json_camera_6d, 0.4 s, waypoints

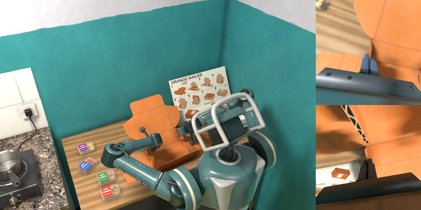R 136 165 1786, -29 29 91, -88 30 -38, 3. L -72 236 1700, -29 29 91, 88 -30 38, 3. Base. Camera 1252, -3 -81 -58
{"right": {"position": [0.136, 0.165, 1.786], "rotation": [0.379, 0.911, -0.164, -0.877, 0.297, -0.377], "gripper": 0.003}, "left": {"position": [-0.072, 0.236, 1.700], "rotation": [-0.383, -0.909, 0.163, 0.876, -0.302, 0.375], "gripper": 0.003}, "base": [0.000, 0.000, 0.000]}

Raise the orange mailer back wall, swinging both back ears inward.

{"right": {"position": [0.146, 0.193, 1.781], "rotation": [0.420, 0.862, -0.284, -0.876, 0.304, -0.373], "gripper": 0.004}, "left": {"position": [-0.061, 0.267, 1.691], "rotation": [-0.423, -0.860, 0.284, 0.874, -0.306, 0.377], "gripper": 0.004}, "base": [0.000, 0.000, 0.000]}
